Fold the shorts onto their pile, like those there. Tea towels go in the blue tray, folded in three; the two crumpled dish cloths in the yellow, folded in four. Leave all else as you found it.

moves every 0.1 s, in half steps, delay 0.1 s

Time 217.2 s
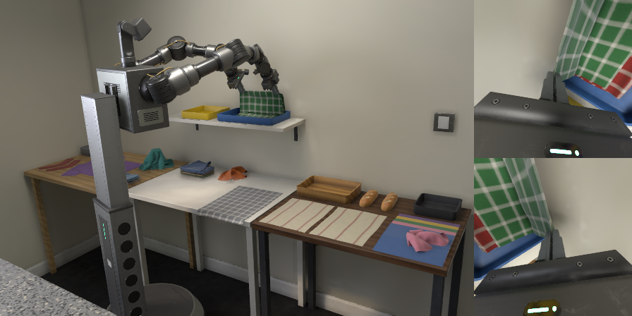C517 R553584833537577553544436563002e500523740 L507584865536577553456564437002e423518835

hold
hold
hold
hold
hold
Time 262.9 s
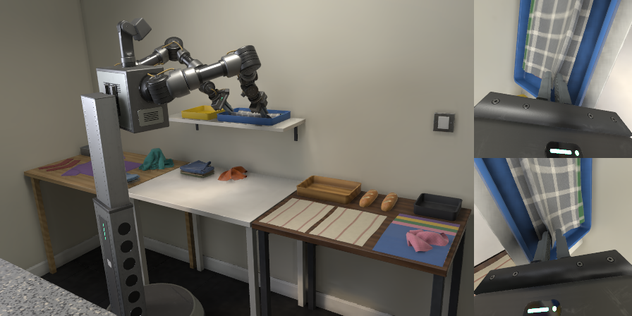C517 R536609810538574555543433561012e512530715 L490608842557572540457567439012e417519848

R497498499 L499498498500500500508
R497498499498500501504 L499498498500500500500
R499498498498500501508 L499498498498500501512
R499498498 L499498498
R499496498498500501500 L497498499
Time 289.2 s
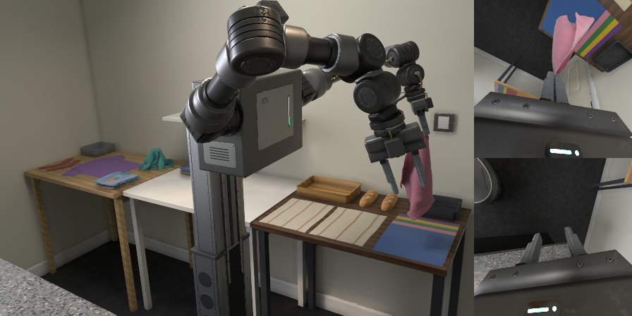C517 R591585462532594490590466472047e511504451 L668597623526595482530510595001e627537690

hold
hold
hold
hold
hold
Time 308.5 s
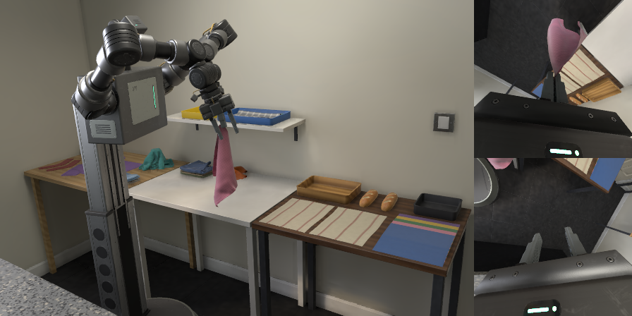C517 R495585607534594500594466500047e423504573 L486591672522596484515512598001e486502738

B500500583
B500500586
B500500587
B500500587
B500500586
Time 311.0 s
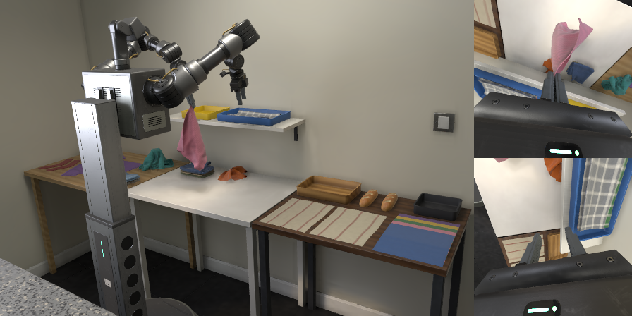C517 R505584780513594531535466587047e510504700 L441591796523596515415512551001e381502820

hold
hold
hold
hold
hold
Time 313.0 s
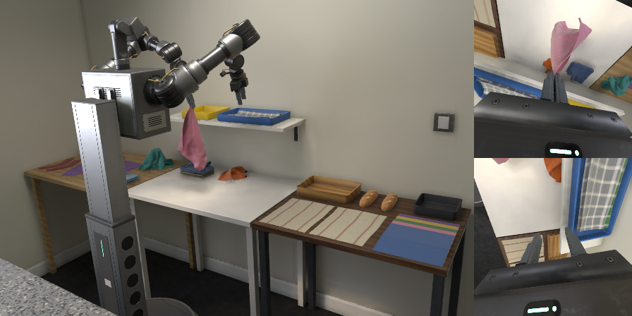C517 R505584780513594531535466587047e510504700 L441591796523596515415512550001e381502820

hold
hold
hold
hold
hold
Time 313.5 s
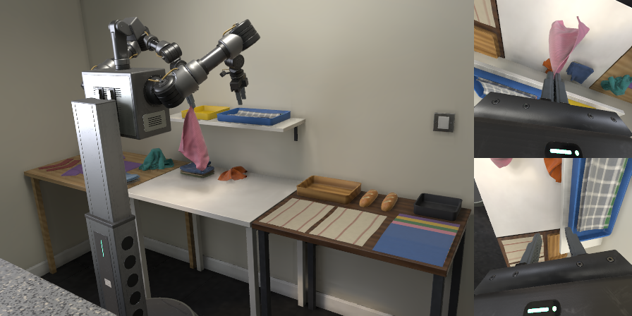C517 R505584780513594531535466587047e510504700 L441591796523596515415512550001e381502820

hold
hold
hold
hold
hold
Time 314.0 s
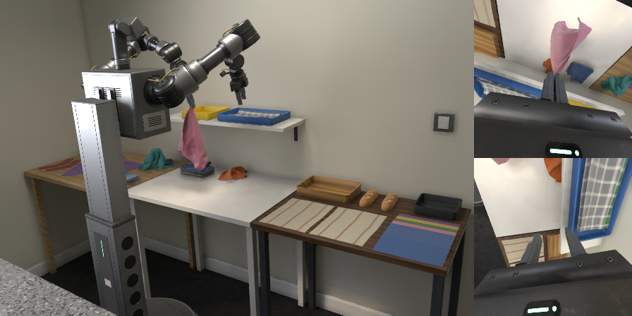C517 R505584780513594531535466587047e510504700 L441591796523596515415512550001e381502820

hold
hold
hold
hold
hold
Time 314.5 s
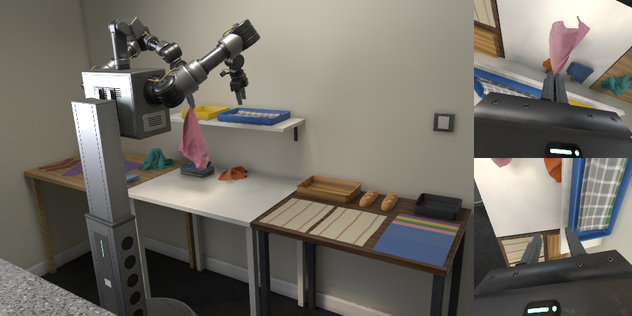C517 R505584780513594531535466587047e510504700 L441591796523596515415512550001e381502820

hold
hold
hold
hold
hold
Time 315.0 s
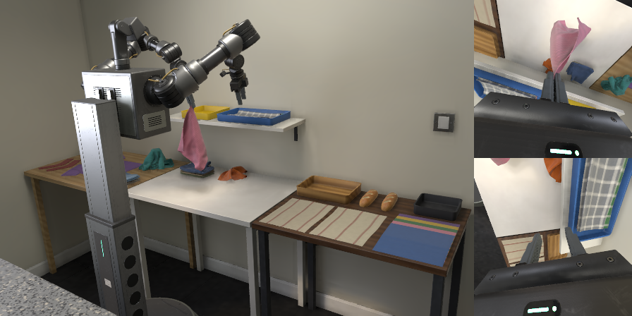C517 R505584780513594531535466587047e510504700 L441591796523596515415512550001e381502820

hold
hold
hold
hold
hold
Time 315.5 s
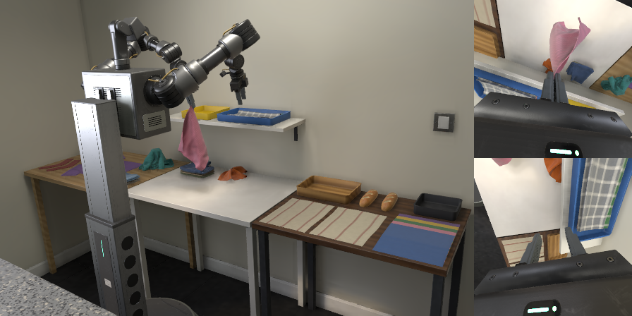C517 R505584780513594531535466587047e510504700 L441591796523596515415512550001e381502820

hold
hold
hold
hold
R490510494503502505494
R478520488504502512500
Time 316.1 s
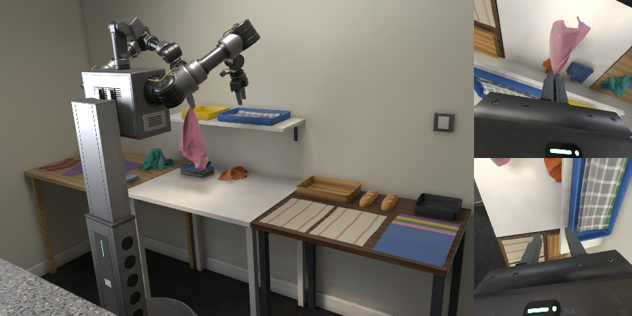C517 R505585780513594531535466587047e510504700 L441591796523596515415512550001e381502820

R469530480506504517500
R463536476509504522500
R456544471509504527500
R453548470510504529500
R448550468511506530500
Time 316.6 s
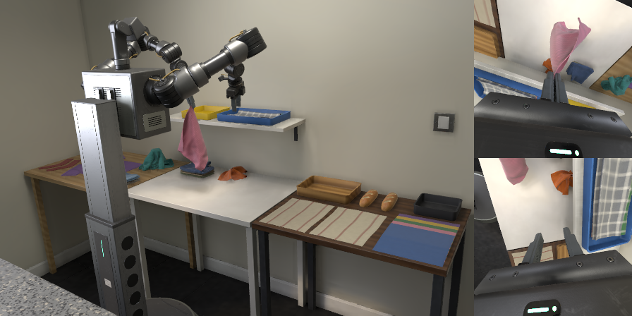C517 R496593775498593537544468584041e517512693 L441591796523596515415512550001e380502820

R444554468512506532500
R441556467513506534500e532568448
R438556466514506536500e528572445
R439556468514508538500e523578448
R440556470514506538500
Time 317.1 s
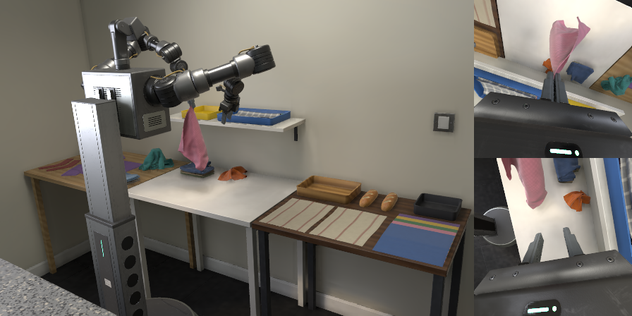C517 R482607767475584547557473578041e525528682 L441591796523596515415512550001e381502820

R443556475514506536500
R444552479514506536500
R448548486513506534500
R451546491513506534496
R451544500515506530500
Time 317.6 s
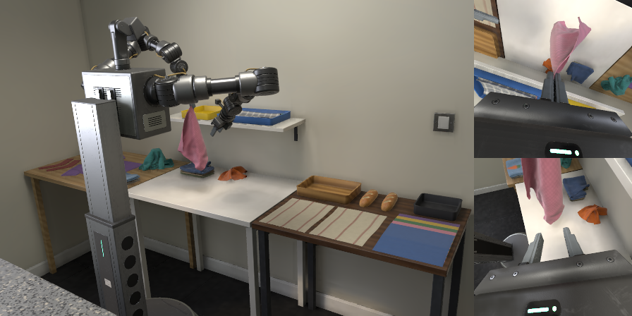C517 R469620762455568558567483572041e528548671 L441591796523596515415512550001e380502820

R447542506519506529500
R442540514522506529500
R436542519523506531500e488592515
R430542526523506531500
R429540532524506530500
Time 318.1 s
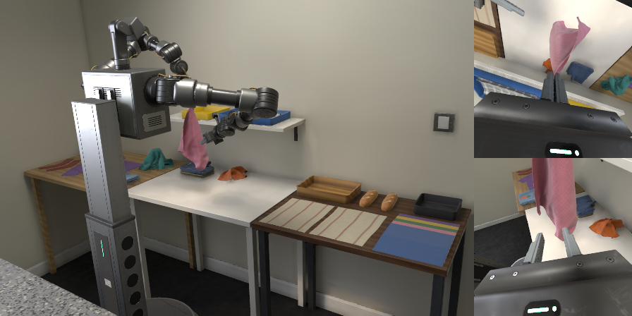C517 R455630765444544570574491566037e527569669 L441591796523596515415512550001e381502820

R427538533524506530500
R429536532523506529500
R434532529520506526500
R442528527518504522500e456584533
R454522521513504518500e463566528
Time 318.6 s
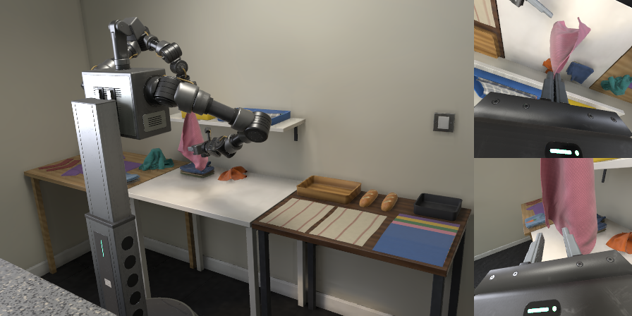C517 R438639772440517578579497561037e519595677 L441591796523596515415512550001e380502820

R465516515511504512500e470550520
R479510508506502508500
hold
hold
hold
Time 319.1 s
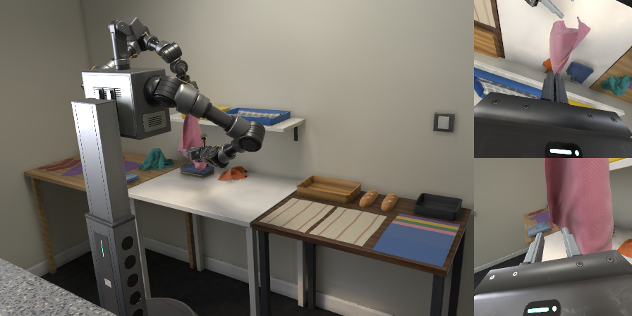C517 R432642775440507580580500560037e513605681 L441591796523596515415512551001e380502820

hold
hold
R501500502
hold
R501500502
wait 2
R494500510500500500490
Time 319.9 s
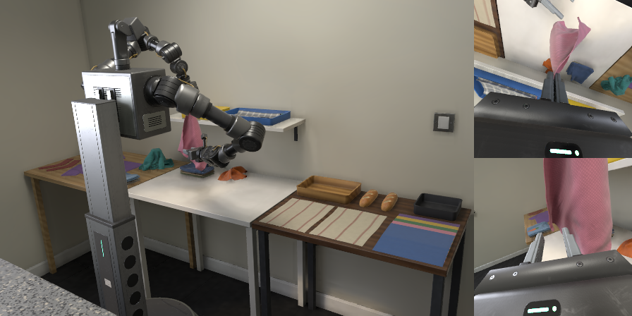C517 R432642775440507580580500560037e513605681 L441591796523596515415512550001e380502820

R485502519
R477504530
R472504537
R471504539
R472504539
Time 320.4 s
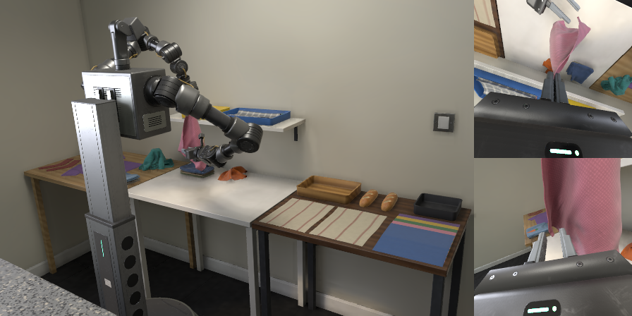C517 R428643781440507580580500560027e510608687 L441591796523596515415512550001e380502820

R478502531
R483502524
R488502513
hold
R500500500
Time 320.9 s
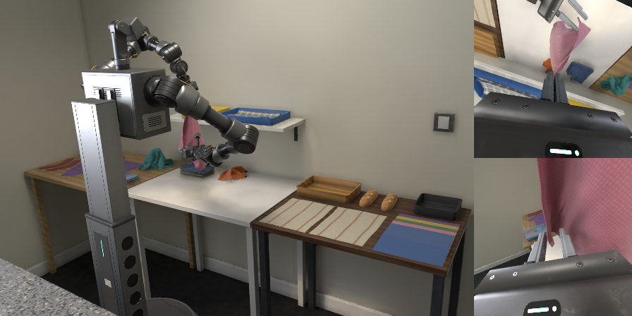C517 R423643787440507580580500560027e507611693 L441591796523596515415512550001e380502820

hold
hold
R500500500498500501474
hold
hold
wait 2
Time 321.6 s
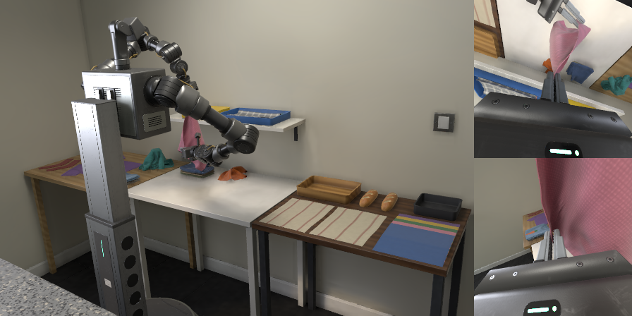C517 R423643787440507580580501560002e507611693 L441591796523596515415512550001e380502820

hold
hold
hold
hold
R505502493497500495500e511484504 L495502503497494499500
R512504487492500488500e521472501 L488506506495488498500
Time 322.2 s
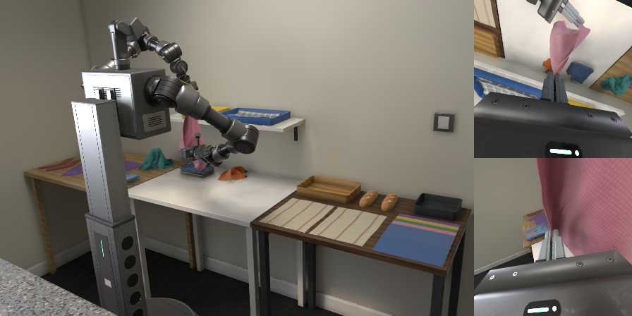C517 R423643787440507580580501560002e507611693 L441591796523596515414512550001e380502820

R520506481487498482500 L479510508492480497500
R524508477483496480500 L476512510490476498500
R529510474480496479500 L472514512487472497500
R530510471479496477500 L472516512487472497500
R529508474481498476500 L472516512487472497500
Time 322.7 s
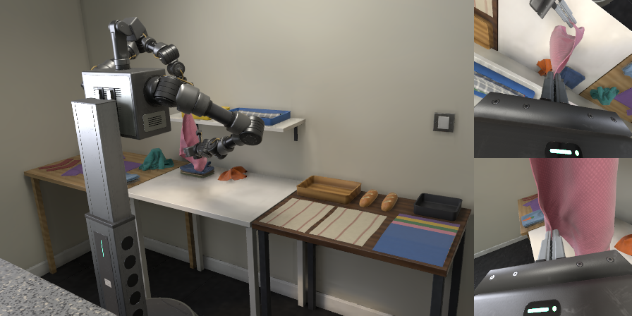C517 R429645782442527577579496561002e513602692 L436594798522597511407518532001e376505825

R529508477481498476500 L474516511487472497500
R527506478482496478500 L474518511488472499500
R528504479482496478500 L476520510488474499500
R528500479482498478500 L475522508490476498500
R524498481481498480500e516440523 L476522505489476496500
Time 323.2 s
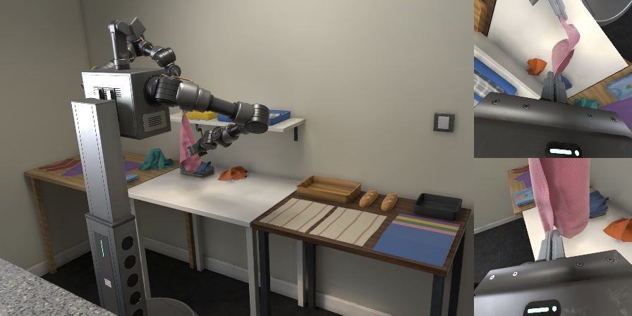C517 R436647776447549569576491564002e519589692 L430599801522597507403521508001e370510831

R522496482481496480500 L476524505489474496500
R523496484483496480500 L476526505489474496500
R523496484482496478500 L478528505488476499500
R523494484483498480500 L479526504488476499500
R521492485483498480500 L480528501489476496500
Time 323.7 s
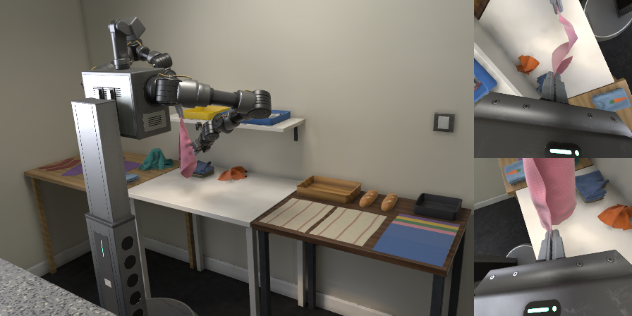C517 R442646772456567560573488568002e523575698 L424605802523597502404523486001e365516837

R521494485483498480500 L480528501489474496500e480520514
R522492486482496478500 L478530500489476496500
R522490486480496479500 L479530502490474498500
R521488489480498479500 L479532499490476498500
R519488488483498480500 L481534498490476498500
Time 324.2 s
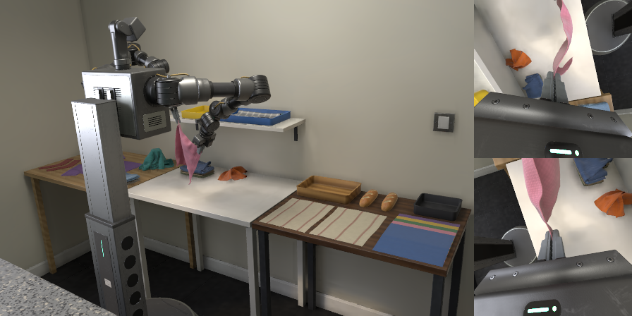C517 R448644768468582548569486571002e522560708 L419612802525597499410523464001e361522841

R518486491483498480500e471430562 L483536497489476496500
R518486491482496478500e465428563 L484536495487474497500
R517486494480496479500e456426565 L486536494487474497500
R515484495479498477500e448432566 L487540491487472497500
R515482495478498475500e445432564 L486544489487470497500
